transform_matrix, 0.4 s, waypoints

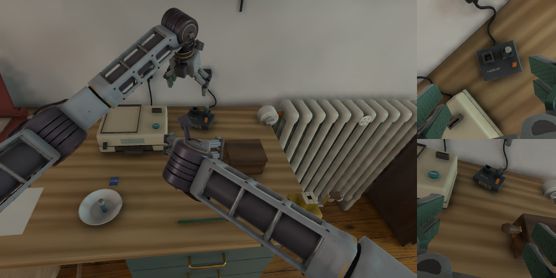R 587 261 152, 67 48 -56, 58 -81 0, 112. L 767 442 181, 32 12 -94, 34 -94 0, 112. Camera 219 -31 603, 61 41 -67, 61 -78 8
right matrix: 0.453 0.582 0.675 0.587 0.329 -0.813 0.480 0.261 0.828 0.004 -0.560 0.152; gripper: 0.112
left matrix: 0.885 0.336 0.323 0.767 0.315 -0.942 0.118 0.442 0.343 -0.003 -0.939 0.181; gripper: 0.112

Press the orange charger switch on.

right matrix: 0.451 0.583 0.676 0.587 0.325 -0.812 0.484 0.262 0.832 0.001 -0.555 0.151
left matrix: 0.887 0.331 0.322 0.767 0.310 -0.944 0.114 0.443 0.341 -0.001 -0.940 0.183
